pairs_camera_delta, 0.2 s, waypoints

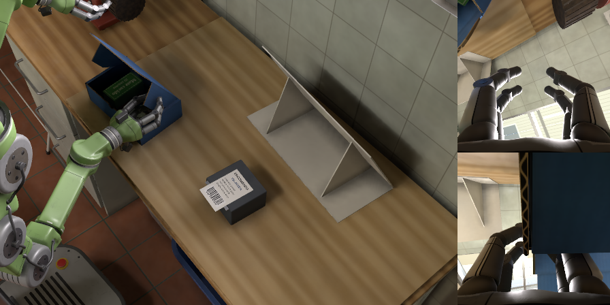R -196 -133 1540, 68 -58 45, -73 -53 42, 0, tips 18 -5 146, 18 6 146, -18 7 146, -18 -5 145. L -341 -412 1486, 72 -13 68, -33 -93 18, 40, tips 19 28 147, 18 -28 147, -18 -28 146, -18 28 147. Base. Camera 1298, 0 -58 -82

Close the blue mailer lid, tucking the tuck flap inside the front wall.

R: position x=+0 y=+0 z=+0 rotation rx=+0.3 ry=-0.1 rz=+0.0 thumb thumb_x=+0 thumb_y=+32 thumb_z=-22 index index_x=+0 index_y=-41 index_z=-32 middle middle_x=+0 middle_y=-41 middle_z=-34 ring ring_x=+0 ring_y=+40 ring_z=-32 | L: position x=+22 y=+22 z=-15 rotation rx=+6.4 ry=-2.2 rz=+12.1 grip=+1 thumb thumb_x=+0 thumb_y=+0 thumb_z=+0 index index_x=+0 index_y=+0 index_z=+0 middle middle_x=+0 middle_y=+0 middle_z=+0 ring ring_x=+0 ring_y=+0 ring_z=+0 | base forward=+0 left=+0 turn_left=+0.0
